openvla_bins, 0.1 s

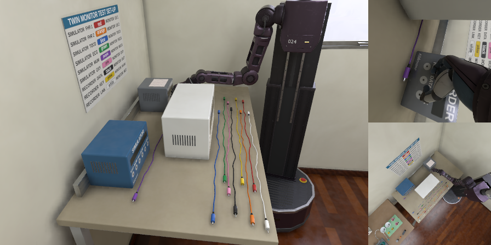R -54 -154 1484, -49 32 81, -72 37 -59, 21, tips 13 16 90, 14 63 91, 5 37 63, -8 34 55, -18 33 50. Base. Camera 666, -4 -87 -49

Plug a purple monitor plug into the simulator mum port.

128 128 128 128 128 128 68 128 128 128 128 128 128 128 128 128 128 128 128 128 128 128 128 128 128
